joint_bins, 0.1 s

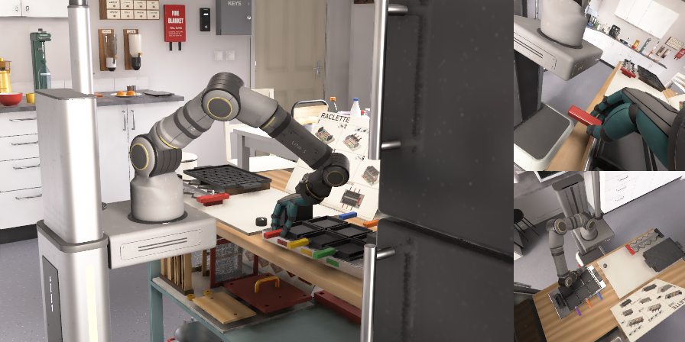R joints 74 48 38 94 -6 86 -117, 297 -197 912, -34 6 -94, 0 100 6, 12, tips 12 26 104, 20 50 105, 5 51 105. Torso joints 577. Base. Camera -612 -1451 1409, 54 81 -22, 83 -56 0

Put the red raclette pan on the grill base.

128 128 128 128 128 128 128 42 128 127 128 128 129 128 128 128 128 128 128 128 128
